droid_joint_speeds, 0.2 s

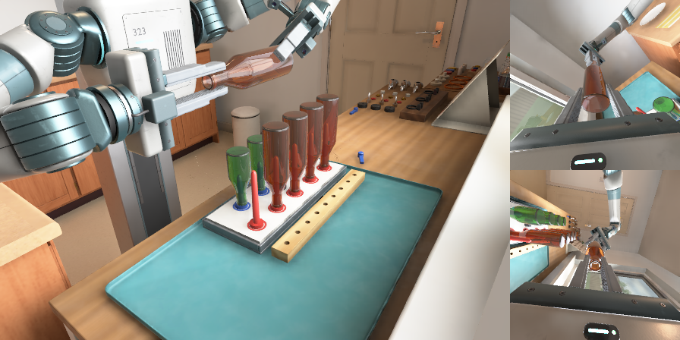R joints 48 66 -41 108 -21 58 -163, 524 -210 373, -1 100 0, 0 0 100, 26. L joints 117 38 -120 127 -61 -9 -59, 529 -71 370, 20 -95 -24, -77 0 -64, 56. Torso joints 714. Base. Camera 909 -606 498, -55 69 -47, 80 60 -5

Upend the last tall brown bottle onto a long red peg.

[0.00, 0.00, 0.00, -0.01, 0.00, 0.01, -0.01, 0.61, 0.00, 0.00, 0.00, 0.00, 0.00, 0.00, 0.00, 0.64, 0.000, 0.000, 0.000, 0.00]
